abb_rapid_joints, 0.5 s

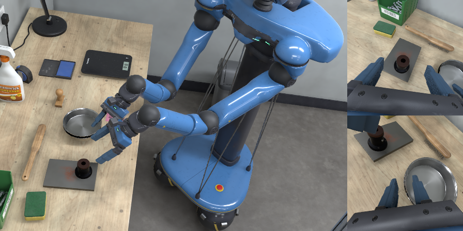R joints -13 41 96 -13 -93 165, 733 -115 73, 70 -6 -71, 24 -92 32, 34. L joints -13 59 67 10 -78 169, 826 6 137, 68 -34 -65, -44 -90 0, 94. Torso joints 515. Camera 1406 764 1344, -54 -43 -72, -73 67 15
T_ROB_R: MoveAbsJ [-13.1,40.6,95.9,-12.8,-93.2,165.2], vmax, fine, tool0;
T_ROB_R: g_MoveTo 34.2;
T_ROB_L: MoveAbsJ [-12.8,59.3,66.9,10.3,-77.7,169.2], vmax, fine, tool0;
T_ROB_L: g_MoveTo 94.0;
Set_torso [514.8];

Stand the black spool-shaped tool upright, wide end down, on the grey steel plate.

T_ROB_R: MoveAbsJ [-14.1,43.4,105.9,-13.9,-105.8,162.9], vmax, fine, tool0;
T_ROB_R: g_MoveTo 72.5;
T_ROB_L: MoveAbsJ [-12.9,59.2,67.0,10.3,-77.8,169.2], vmax, fine, tool0;
